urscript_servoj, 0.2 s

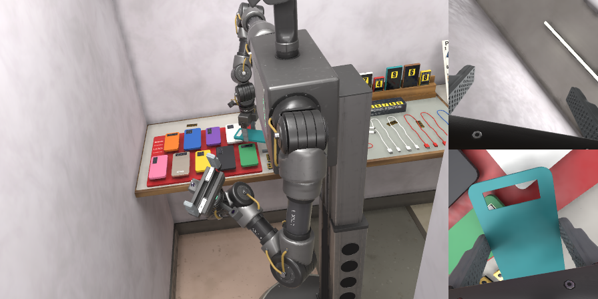R joints -6 94 -65 123 -21 -27 -51, 146 -517 923, 0 0 -100, -46 -89 0, 80. L joints 4 14 -41 137 70 49 -135, 319 329 1370, 6 55 83, -52 -69 50, 110. Torso joints 926. Base. Camera 241 1082 1972, 1 -82 -57, -99 7 -13
servoj([-0.0965, 1.6342, -1.1403, 2.1447, -0.3713, -0.4779, -0.8865]) # right
rq_move(69) # right
servoj([0.0643, 0.2364, -0.7216, 2.3869, 1.2284, 0.8475, -2.3614]) # left
rq_move(0) # left
set_torso([0.926])
set_base([0.000, 0.000, 0.0000])

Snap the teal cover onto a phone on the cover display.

servoj([0.0439, 1.5260, -0.9753, 2.1011, -0.7314, -0.4577, -0.5389]) # right
rq_move(92) # right
servoj([0.0647, 0.2367, -0.7203, 2.3854, 1.2296, 0.8468, -2.3588]) # left
